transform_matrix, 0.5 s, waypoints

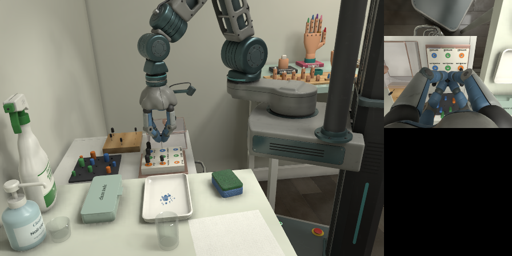R 408 229 104, 0 0 -100, 28 96 0, 5, tips 0 -12 157, 11 0 158, 0 12 157, -14 0 157. Base. Camera -20 951 485, 38 -84 -40, -92 -39 -4
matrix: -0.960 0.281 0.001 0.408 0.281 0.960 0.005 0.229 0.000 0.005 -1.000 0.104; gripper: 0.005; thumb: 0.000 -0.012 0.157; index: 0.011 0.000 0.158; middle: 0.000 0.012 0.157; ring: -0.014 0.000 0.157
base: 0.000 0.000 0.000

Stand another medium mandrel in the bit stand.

matrix: -0.960 0.281 0.001 0.408 0.281 0.960 0.005 0.230 0.001 0.005 -1.000 0.075; gripper: 0.000; thumb: 0.000 -0.004 0.152; index: -0.006 0.000 0.149; middle: 0.000 -0.003 0.148; ring: 0.002 0.000 0.148
